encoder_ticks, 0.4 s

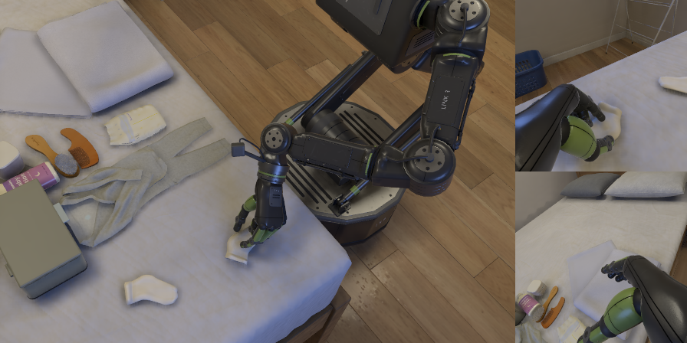R joints 84 68 -63 136 50 -102 148, 468 -286 297, 68 32 -66, 30 -94 -15, 96, tips 15 -12 123, 21 106 124, 4 106 125, -13 107 122, -28 104 102. L joints 68 38 -90 97 -155 91 -28, 576 228 27, 51 -13 -85, -26 -97 -1, 13, tips 15 -27 124, 15 -67 125, 6 -44 74, -10 -40 66, -21 -39 60. Torso joints 209. Camera 912 620 1015, -38 -42 -82, -80 59 7
3005,2819,1333,3592,2622,888,3727,96,15,-12,123,21,106,124,4,106,125,-13,107,122,-28,104,102,2824,2479,1020,3155,283,3081,1724,13,15,-27,124,15,-67,125,6,-44,74,-10,-40,66,-21,-39,60,209

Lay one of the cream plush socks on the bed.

3005,2819,1333,3591,2622,888,3727,96,15,-12,123,21,106,124,4,106,125,-13,107,122,-28,104,102,2813,2473,1014,3143,272,3070,1732,14,15,-26,124,15,-67,125,6,-44,74,-10,-40,66,-21,-39,60,209
